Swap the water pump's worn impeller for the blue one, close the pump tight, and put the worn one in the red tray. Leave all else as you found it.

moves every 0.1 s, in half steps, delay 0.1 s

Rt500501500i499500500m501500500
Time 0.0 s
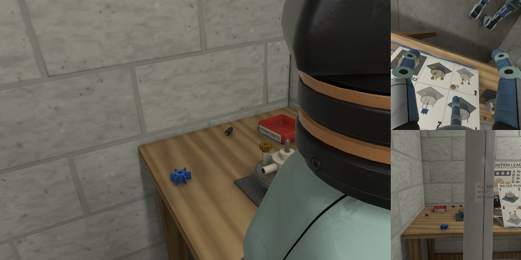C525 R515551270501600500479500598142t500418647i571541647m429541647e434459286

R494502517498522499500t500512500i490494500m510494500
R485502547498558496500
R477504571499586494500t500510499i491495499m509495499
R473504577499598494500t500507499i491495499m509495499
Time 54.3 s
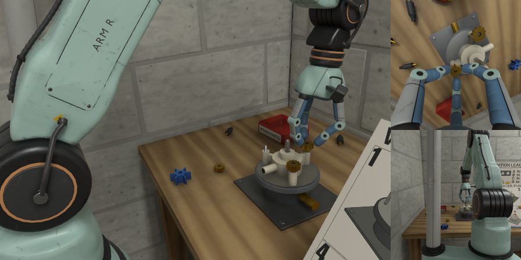C525 R552576391483598493422491562028t500480645i520511647m482512646e495474357

R500500500481608493500t500497501m498500501
R500500500479608492500
R500500500479606492500
R500500500482608491500
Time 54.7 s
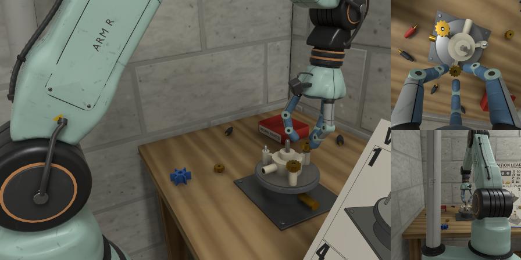C525 R552575390483598493492506599032t500476646i521512647m479512647e496474357

R500500500482608491500
R500500500482608491500
R500502500481608493500
R500500500481608493500
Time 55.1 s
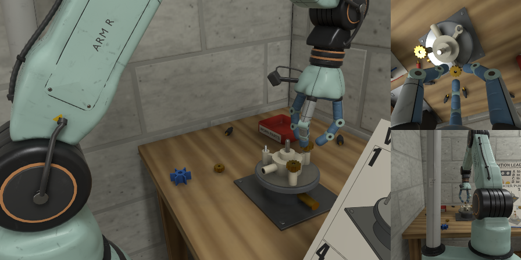C525 R552576391483598493574517565033t500476646i521512647m479512647e496474357

R500500500480606490500
R500504500480606490500
R498508499482608491500
R498512499482608491500
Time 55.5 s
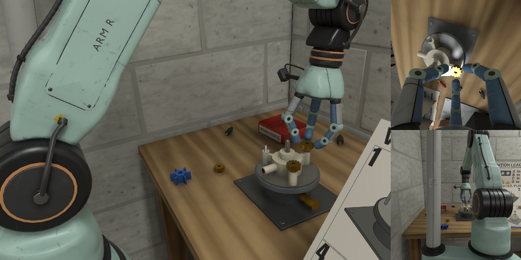C525 R552576390483598492599517501033t500476646i521512647m479512647e496474357

R498514499484600492500
R497510501489564495500
R498504499
hold
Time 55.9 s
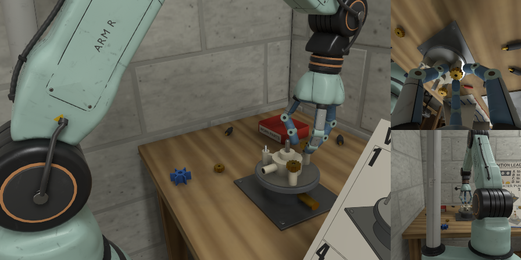C525 R552578390483598493577509437033t500476646i521512647m479512647e496475357

R500500500500500500500
hold
hold
R500500500500498500500t500504500i496498500m505497500
R500500500500496500500
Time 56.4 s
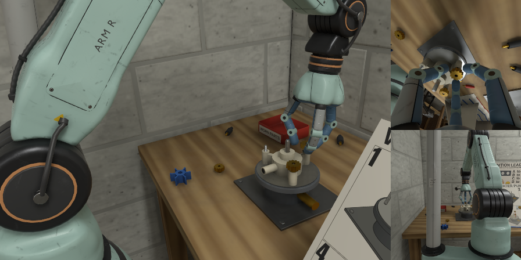C525 R552579390483598493576509436033t500476646i521512647m479512647e496475358

R500500500500496500500t500505500i496497500m505497500
R500500500502488501500t500504500i496497500m504498500
R500500500510454504500t500501500i499499499m502499499
R500500500515418507500t500505498i491495496m510495495
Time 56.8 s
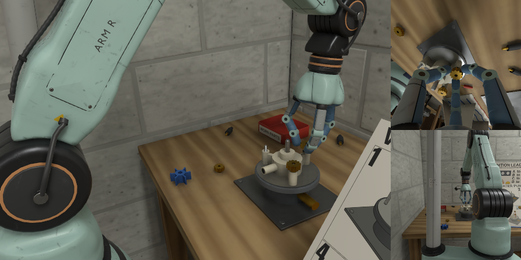C525 R552578390483598492582510444024t500481647i518510647m483509648e496475358

R500500500516402508500t500513493i482489489m520490488
R499500502518398509500t500520489i474484483m528486482
R499500502518398509500
R499498502519398507500i476485484m526486483
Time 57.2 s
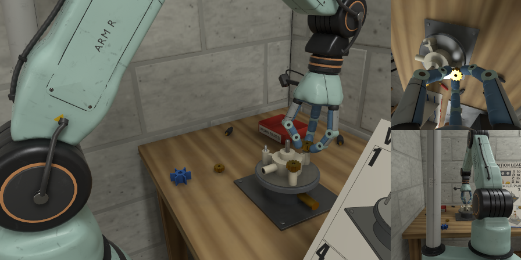C525 R552579390483598492597518514020t500483646i516510646m484508646e496475358

R499498502519398500500m526487483
R497498501520398494500
R496498500519398488500
R496498500517400485500
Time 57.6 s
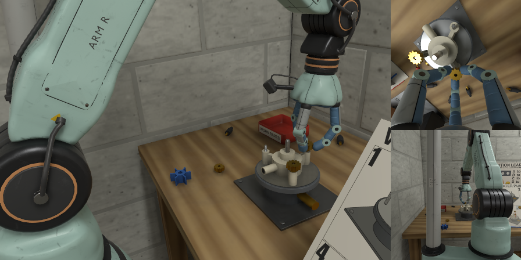C525 R552579390490599495560510579019t500482646i515509646m484507645e494473356

R494498501513398487500
R496498502507398493500
R499498502504396498500
R498498503500402500500
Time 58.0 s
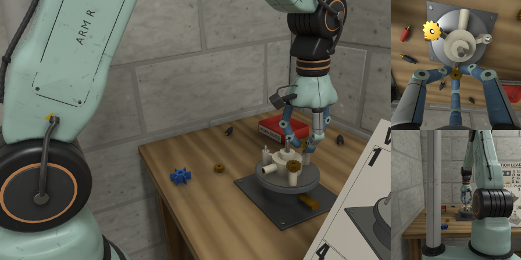C525 R552578390500600500489500599019t500483645i516509646m485508645e488469353

R496494502500440500500i476486484m525487485
R497488501
R497478501
R499468502500500500500
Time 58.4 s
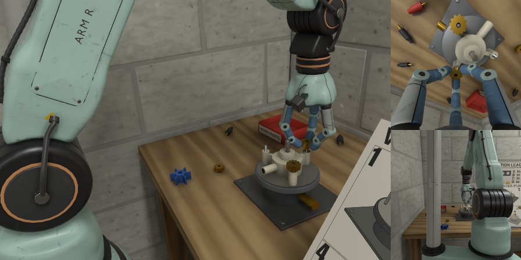C525 R552577390501600500454500589019t500482645i516508646m485508646e488468353

R497458501
R500454500
R500470500i475487484m523486485
hold
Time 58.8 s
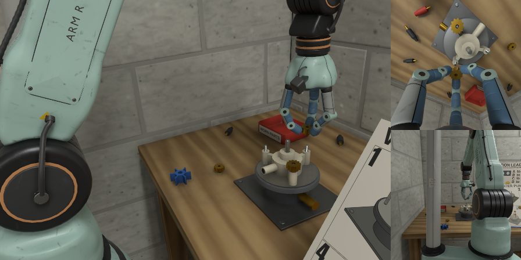C525 R551568390501600500453500589019t500483645i517508646m486509646e484466351

hold
hold
hold
R493490515500534500500
R487484532500568500500
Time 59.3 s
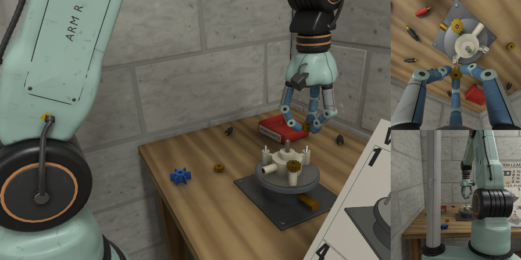C525 R551568390501600500454500589019t500483645i516508646m485508646e484466351

R482494543500590500500
R481510549500604500500
R480518551500610500500i475487484m523485485
R479518553503612499500
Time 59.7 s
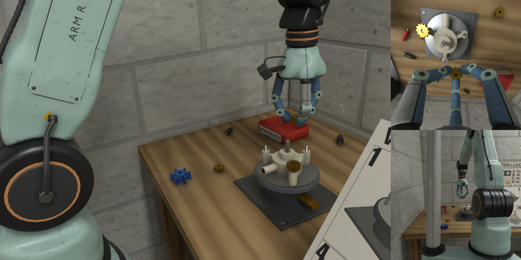C525 R547567400500600500525500597019t500483645i516508646m485508646e484467355

R479524553503614499500
R479530553500614500500
R479544553500612500500
R480556551503612499500
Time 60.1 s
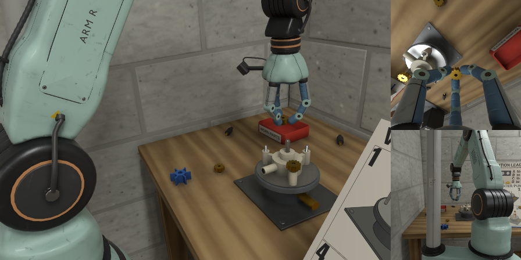C525 R543572410500600500584500555019t500483645i516509646m485508646e485469360

R478574550503610499500
R480586547501602498500
R486590534500572500500
R492582516502538501500
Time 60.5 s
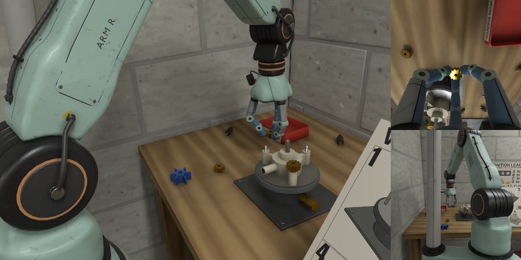C525 R539587421500600500598500478019t500483645i516509646m485508646e490475369

R497562505503514499500
R500540500
R499518497
hold
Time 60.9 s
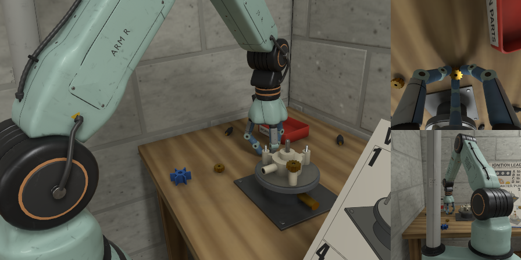C525 R538601423500600500592500462019t500483645i516509646m485508646e494481375

R500502500
hold
R500502500t500514493i482489489m519489489
Rt500505498i493496497m507496497
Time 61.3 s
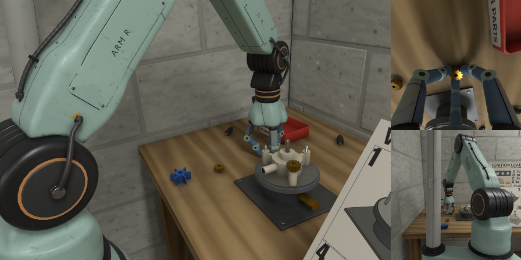C525 R538602423500600500592500462019t500483645i516509646m485508646e494481375

Rt500499500i501501500m499500500
Rt500497500i502502500m497501500
Rt500495500i504502500m496502500
Rt500492501i506503500m493505500
